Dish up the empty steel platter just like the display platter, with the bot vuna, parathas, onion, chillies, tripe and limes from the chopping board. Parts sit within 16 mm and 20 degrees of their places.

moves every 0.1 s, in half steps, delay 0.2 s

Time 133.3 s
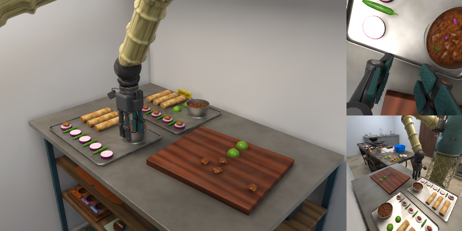C526 R469637502500600500567500574045e501489432

R590500442e534506419
R591498444e531508418
R591500444e527510419
R592500441e524510420
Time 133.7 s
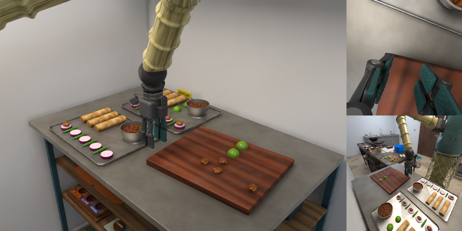C526 R490637489499600500568500574045e509489413

R590498442e520510421
R590500442e519514424
R591500444499502498500e516516427
R591498444e512516428
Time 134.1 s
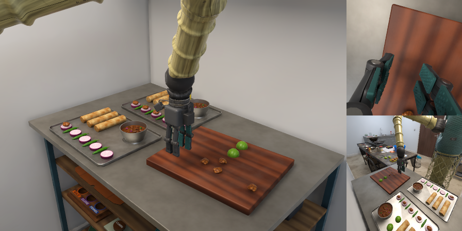C526 R510637476499600500568500574045e515492394

R591500444e510520431
R591500444e508520436
R589498445e506520443
R585500446e505522446
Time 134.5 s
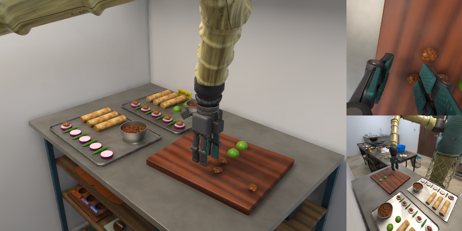C526 R531637463500600500568500573045e518496378

R578500450e504520454
R567504456e503522465
R561506462
R550508468
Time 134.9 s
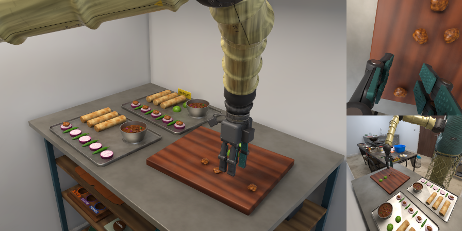C526 R550637451500600500568500573045e519501365

R540510476
R526514483
R515514489
R507508496
